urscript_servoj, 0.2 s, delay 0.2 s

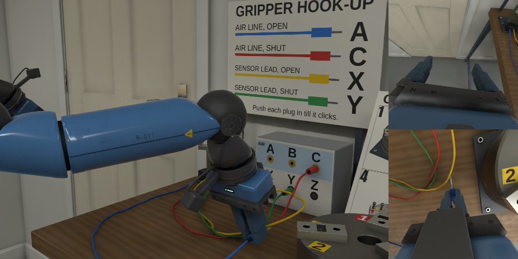R joints 32 1 95 11 -76 -28, 477 -418 903, 39 -4 -92, -9 -100 0, 13. L joints 3 -13 115 8 -55 163, 517 212 987, 73 -8 -68, -18 -98 -8, 94. Torso joints 806. Base. Camera -97 -754 1209, 76 61 -20, 63 -78 -1
servoj([0.5599, 0.0241, 1.6613, 0.1847, -1.3243, -0.4855]) # right
rq_move(221) # right
servoj([0.0518, -0.2223, 2.0032, 0.1465, -0.9655, 2.8375]) # left
rq_move(0) # left
set_torso([0.806])
set_base([0.000, 0.000, 0.0000])

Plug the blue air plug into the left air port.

servoj([0.5549, 0.0256, 1.6912, 0.1824, -1.3560, -0.4743]) # right
rq_move(255) # right
set_base([0.000, 0.000, 0.0003])
